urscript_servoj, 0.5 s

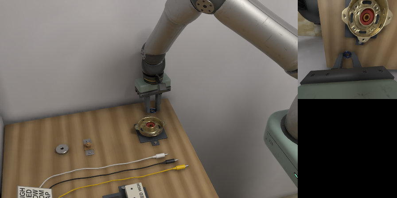R joints 19 50 -33 107 45 37 3, 400 -346 14, 1 0 -100, 99 13 1, 26. Torso joints 540. Camera 680 637 832, -21 -77 -61, -97 26 0
servoj([0.3303, 0.8736, -0.5685, 1.8645, 0.7788, 0.6378, 0.0491])
rq_move(194)
set_torso([0.540])

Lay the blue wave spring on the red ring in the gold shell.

servoj([0.2781, 0.8209, -0.6188, 1.8852, 0.7512, 0.6808, 0.0816])
rq_move(213)
